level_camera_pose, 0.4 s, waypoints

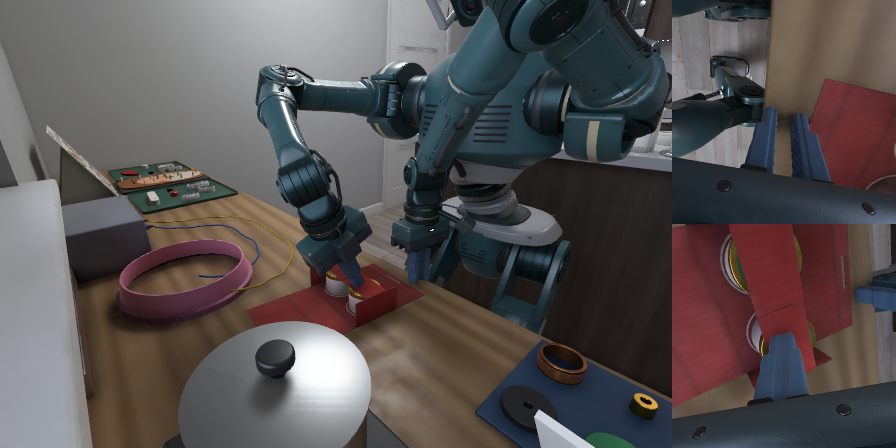R 26 306 499, 36 91 23, 75 -42 50, 0. L 156 352 582, 0 100 0, -84 0 -55, 14. Base. Camera 1147, -1 38 93, 100 3 0
R507577375536591523575458550000 L539588395500600500416500445014 B500500500

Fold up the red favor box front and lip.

R507577375535591523576458550004 L538589395500600499416499445014
